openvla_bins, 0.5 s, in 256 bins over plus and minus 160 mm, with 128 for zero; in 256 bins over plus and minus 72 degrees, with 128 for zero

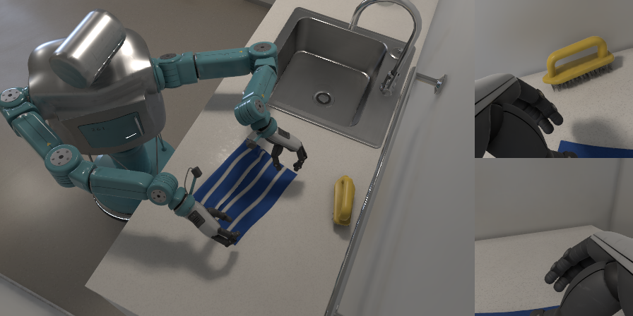R -16 192 1110, 66 25 71, 37 71 -60, 35, tips 15 22 125, 21 72 126, 4 72 126. L 152 26 1204, 6 77 64, -100 4 5, 35, tips 15 -22 125, 21 -72 125, 4 -72 125. Camera 1109, 3 -51 -86

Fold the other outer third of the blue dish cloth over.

132 128 128 128 130 129 93 128 128 128 128 128 128 128 128 128 132 136 129 124 126 122 94 128 128 128 128 128 128 128 128 128
